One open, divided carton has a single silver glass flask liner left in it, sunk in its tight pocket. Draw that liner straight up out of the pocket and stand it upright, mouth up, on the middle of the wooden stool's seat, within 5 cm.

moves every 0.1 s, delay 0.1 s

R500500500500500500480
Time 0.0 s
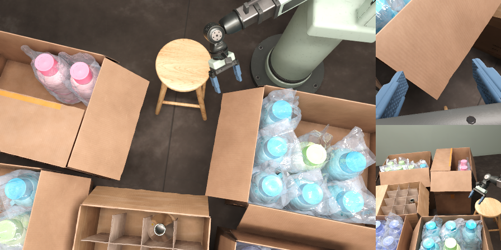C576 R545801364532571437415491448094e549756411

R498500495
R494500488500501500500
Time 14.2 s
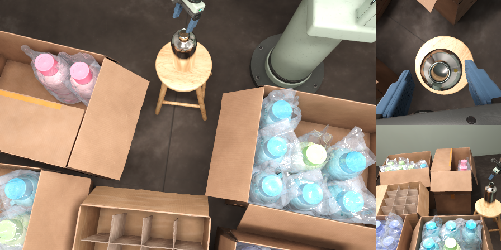C576 R498780422469592475437500578074e540730441

R500489500
hold
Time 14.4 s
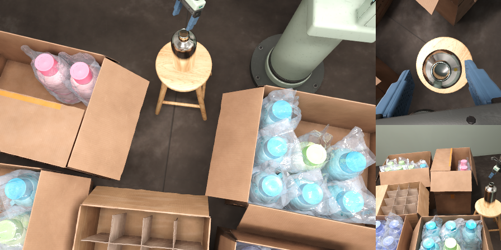C576 R498776421469592475437500578074e540726441

hold
hold
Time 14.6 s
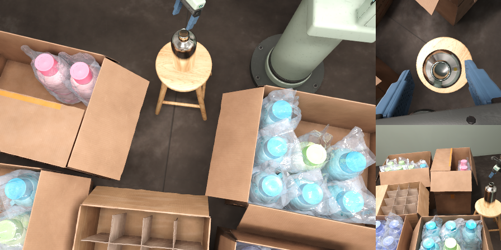C576 R498775421469592475437500578074e540725441

hold
hold
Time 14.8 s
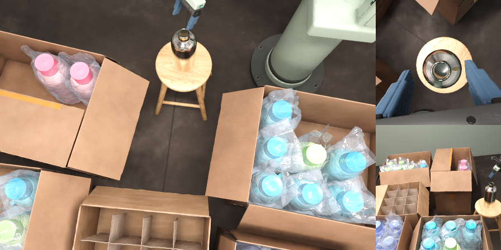C576 R498776421469592475437500578074e540725441

hold
hold
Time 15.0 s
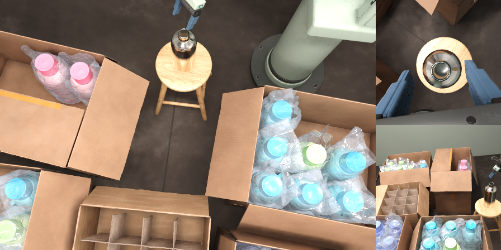C576 R498776421469592475437500578074e540725441

hold
hold
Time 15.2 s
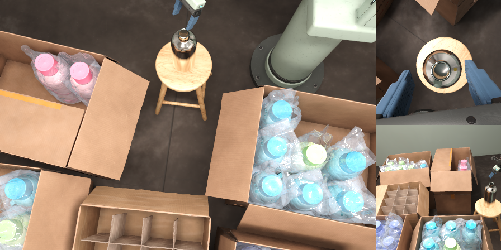C576 R498776421469592475437500578074e540725441

done
